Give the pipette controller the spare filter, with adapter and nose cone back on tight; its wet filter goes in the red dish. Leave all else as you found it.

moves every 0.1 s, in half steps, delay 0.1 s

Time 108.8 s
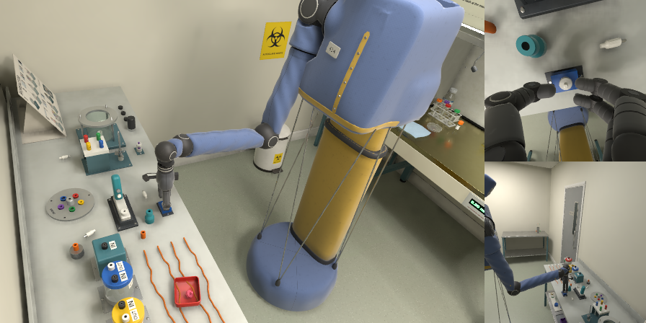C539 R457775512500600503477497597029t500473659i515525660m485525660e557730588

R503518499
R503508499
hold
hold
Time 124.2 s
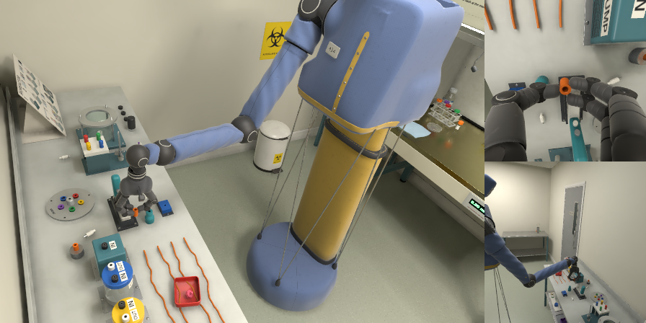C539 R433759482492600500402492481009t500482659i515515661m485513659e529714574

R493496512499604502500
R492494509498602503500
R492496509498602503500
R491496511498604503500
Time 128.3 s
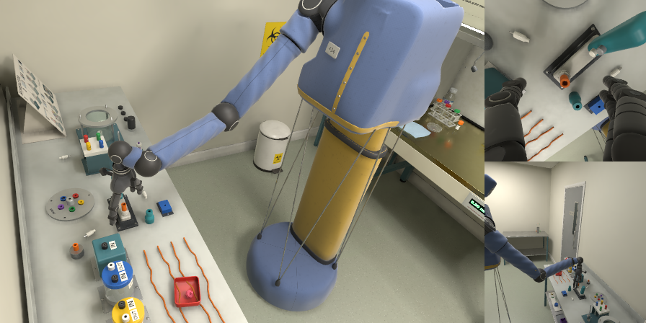C539 R423759490498600509530492595150t500411677i515584680m485583680e509700570

Ri500507498m500507498
R503494499t500504500i500499499m500499499
R503484499t500512500i500489499m500489499
R504472500t500512500
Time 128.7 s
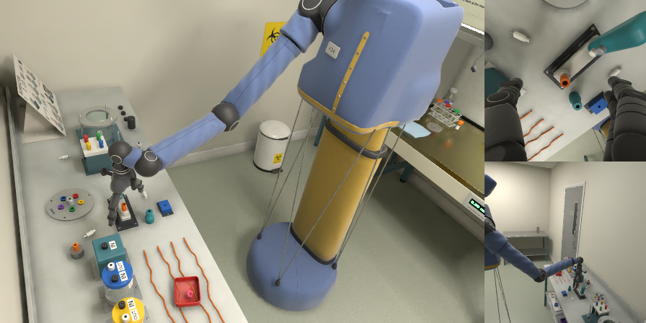C539 R423758490498600509530492595147t500414677i515584679m485584679e508699570

R514464504500498500500t500511499i500490499m500490499
R526466506500492500500t500507500i500489500m500489500
R535476507501466498500t500506500i500488500m500488500
R538486506502436497500t500506500i500488500m500488500
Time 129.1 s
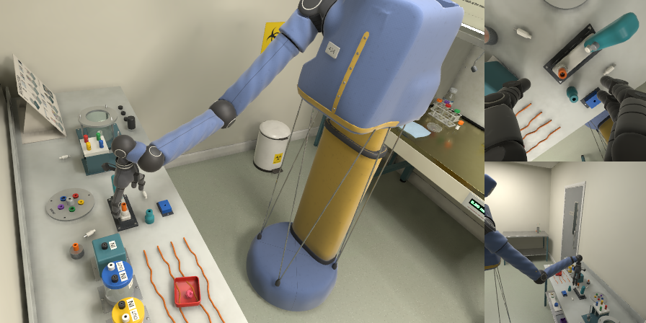C539 R427752491497600509520492598121t500426677i515570678m485570678e506701577

R535490504502414497500t500506500i500488500m500488500
R532494505500404496500t500507500i500488500m500488500
R527498505500400496500t500508500i500488500m500488500
R525498505502400497500t500509500i500488500m500488500
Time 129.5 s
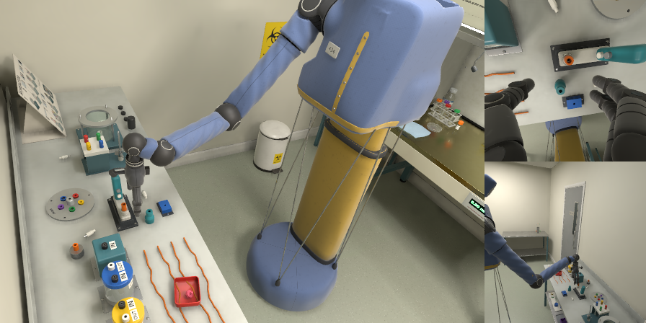C539 R433751492495600506453492588099t500434677i515555678m485555678e515709583

R523498504502400497500t500509500i500488500m500488500
R522500506502400497500t500509500i500488500m500488500
R520500505502400497500t500509500i500488500m500488500
R520500505501400498500t500509500i500488500m500488500
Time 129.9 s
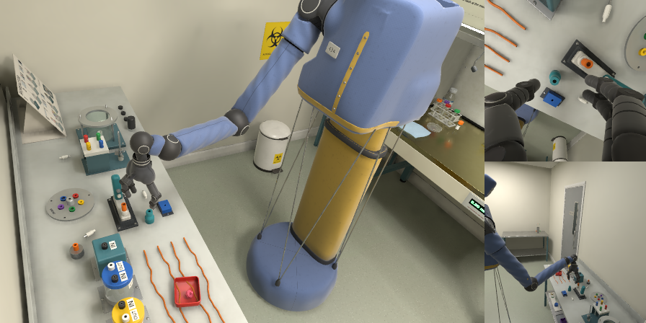C539 R438751493494600503405493532074t500445677i515541678m485541678e524716584

R519502507501400498500t500511500i500495500m500495500
R518504506502402497500t500511500i500495500m500495500
R516504505502402497500t500512500
R516504505502400497500t500503500i500499500m500499500
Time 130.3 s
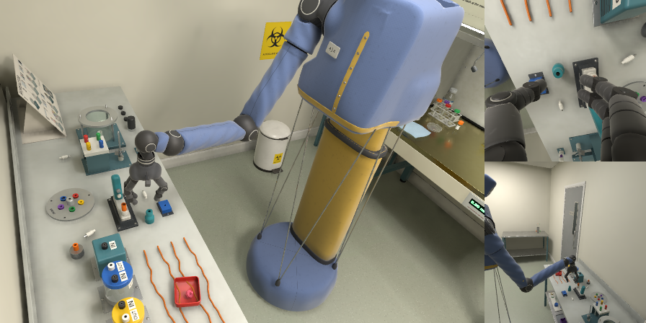C539 R441752494495600500409496459053t500458677i515534678m485534678e535720581

R516508505502400497500t500505499i500494499m500494499
R514510504501400498500t500504500i500499500m500499500
R512514503501400498500t500507499i500496499m500496499
R511518502501400498500t500514497i500492498m500492498
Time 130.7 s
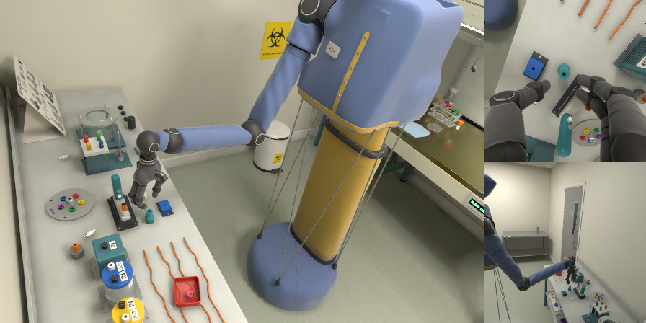C539 R443755495498600498461497408045t500463677i515531678m485531678e542721576

R506522501501408498500t500502500i500501500m500501500
R504524500502422501500i500504501m500504501
R504526500502448501500
R503524499500472500500
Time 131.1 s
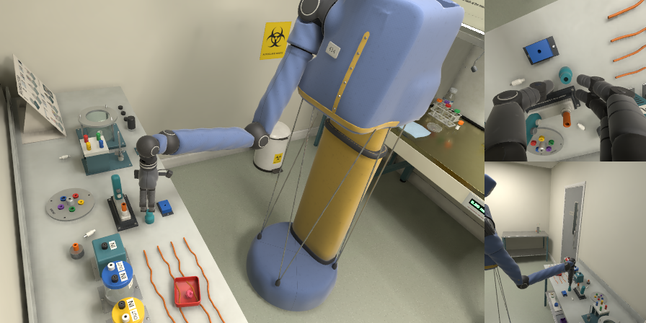C539 R444761495500600498517498401043t500466676i515532678m485532678e545721573

R502512501500490500500
R503502499500498500500
hold
hold
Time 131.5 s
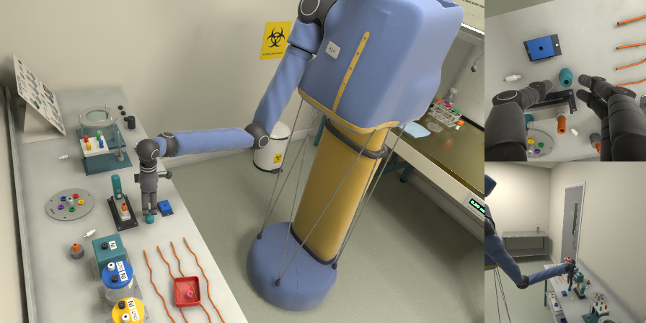C539 R444763495501600498522498402044t500466677i515533678m485533678e545721572

hold
R502510501
R501526503
R501542503
R502548501
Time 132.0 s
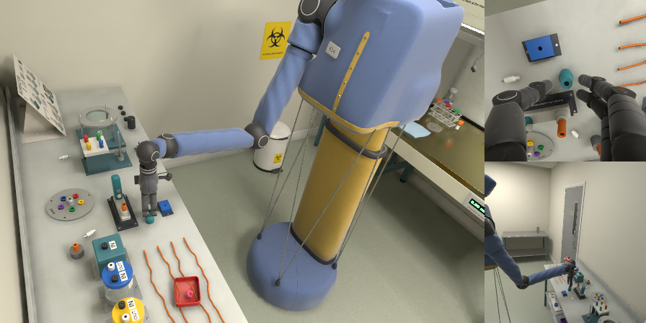C539 R444767495501600498521498402044t500466677i515533678m485533678e545721574

R503546499
R503538499
R502526501
R502516501
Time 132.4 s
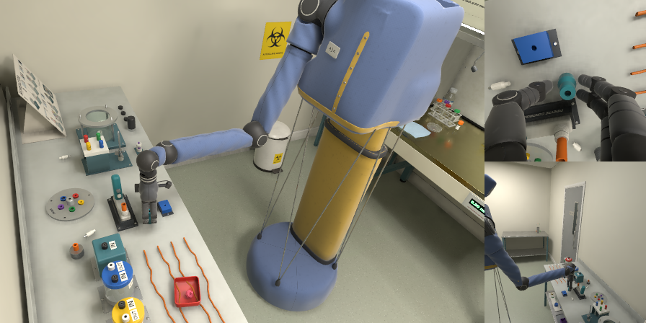C539 R444777495501600498521498402044t500466677i515533678m485533678e544722577

R501506498
hold
R503496499
hold
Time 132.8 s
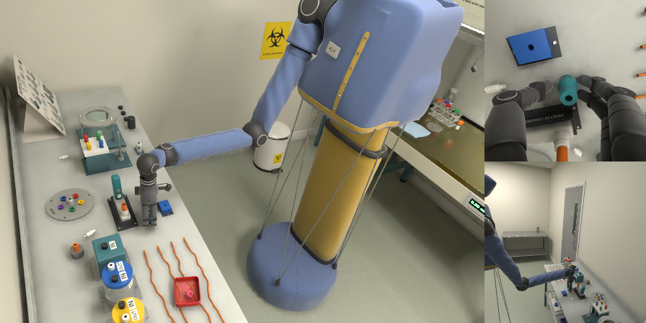C539 R444779495501600498521498402044t500466677i515533678m485533678e544722577

Rt500504500i500496500m500496500
Rt500512500i500488500m500488500
Rt500512500i500488500m500488500
Rt500503499i500498499m500498499
Rt500509497i500494498m500494498
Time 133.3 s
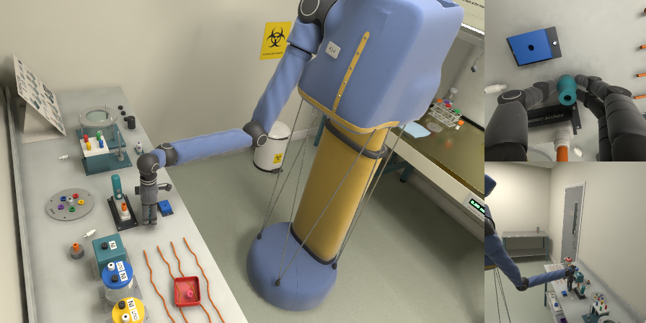C539 R444779495501600498521498402028t500474677i515524679m485524679e544722577

Rt500517493i500488495m500488495
R503496499t500521492i500484495m500484495
R503490499m500484494
R503484499t500520492i500483494m500483494
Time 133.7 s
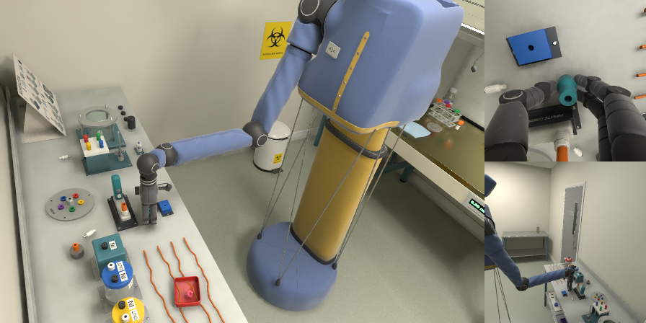C539 R444779495501600498521498402025t500476676i515524677m485524677e544722577

R503480499
R503482499m500483495
R502488501
hold
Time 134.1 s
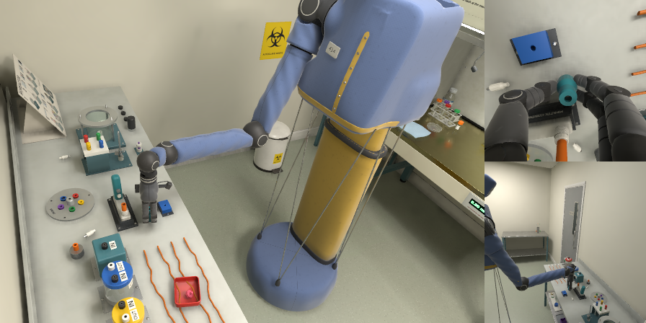C539 R444775495501600498521498402025t500476676i515524677m485524677e544722576

R502496501
hold
R503494499
R503482499
R503468499500496500500
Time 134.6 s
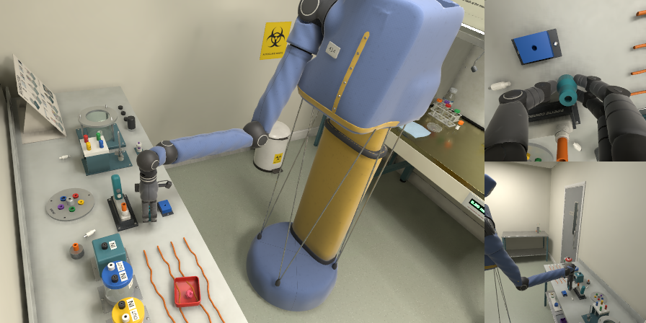C539 R444775496501600498521498402025t500476676i515524677m485524678e544722576

R501448498500476500500
R499432497500454500500
R493430496500430500500
R489438496503412499500
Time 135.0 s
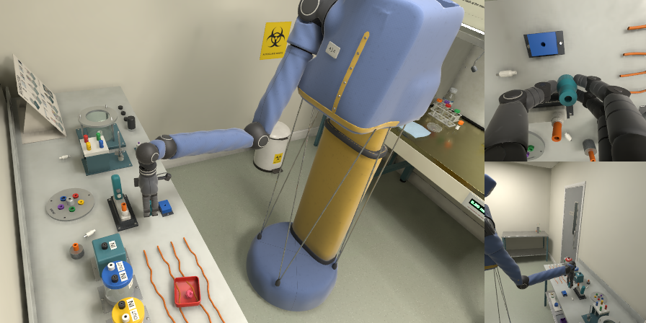C539 R443763495501600497544497410025t500476676i515524677m485524678e545719569

R482446494503404499500
R476454493501404498500
R471464490501404498500
R464472490500404500500
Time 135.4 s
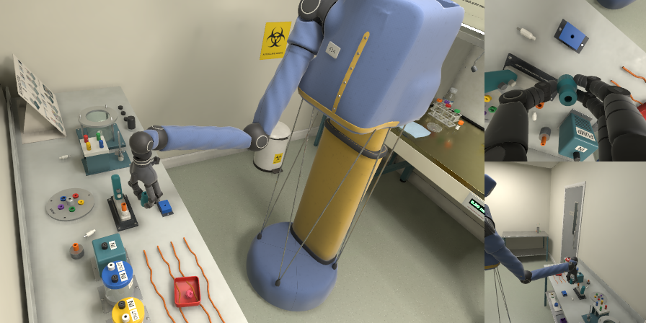C539 R439753494503600499592497460025t500476676i515524677m485524678e540711557

R458482489500406500500
R455490490500408500500
R453496489500416500500e431464503
R455500490500428500500e431470515
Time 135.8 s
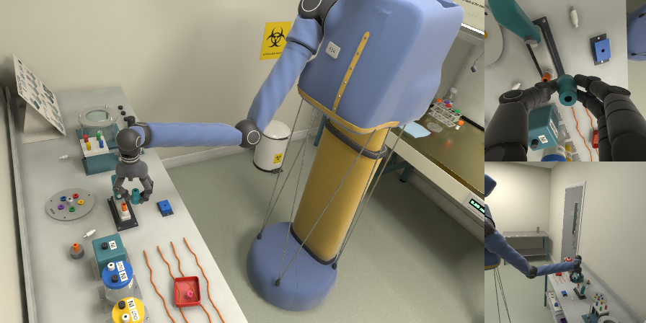C539 R429751492503600501596496528025t500476676i515524677m485524678e528703552

R462508494500448500500
R471516494500464500500
R486530496499480502500
R498536499497492501500
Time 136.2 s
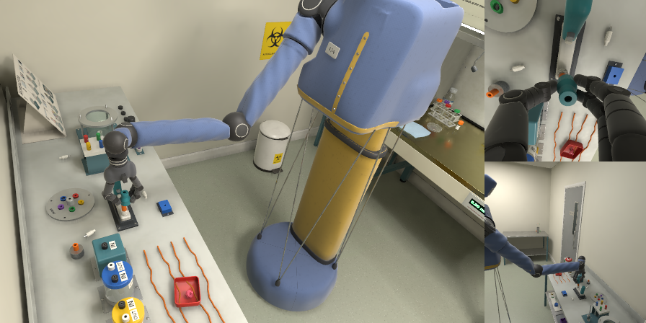C539 R421754490503600503580496560025t500476676i515524677m485524678e518698556

R503534502
R504524500
R504516500
R502512501499504502500
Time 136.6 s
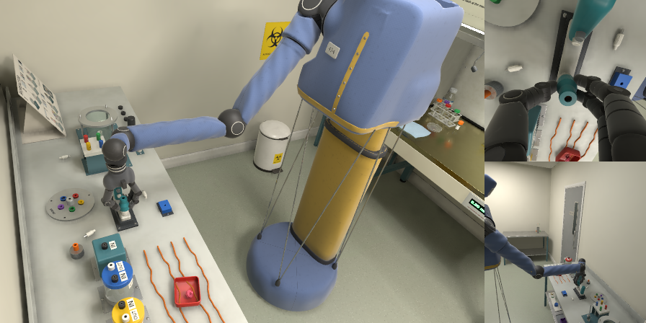C539 R421762490504600502579496562025t500476676i515524677m485524678e516700560

R503510499500512500500
R503512499500520500500
R503510499499524502500
R502508501499526502500
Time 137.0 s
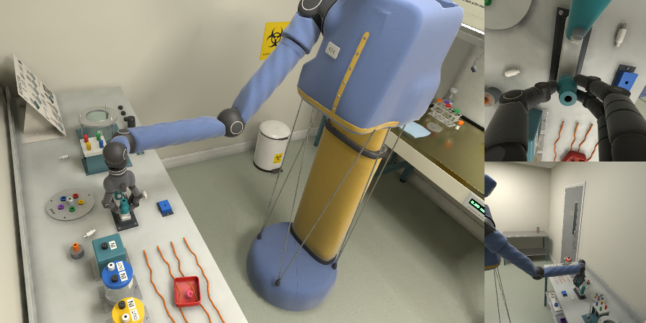C539 R421765490504600502585496553025t500476676i515524677m485524678e516701562

R503502499500524500500
R503500499500520500500
R503498499500512500500
hold
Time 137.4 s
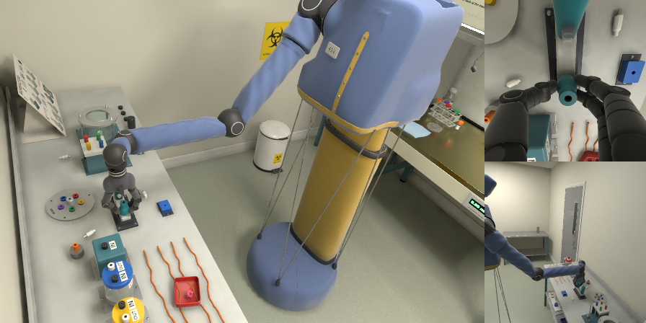C539 R420766490504600501592496539025t500476676i515524677m485524678e516702563

hold
hold
R503498502499518502500
R503498502499538502500
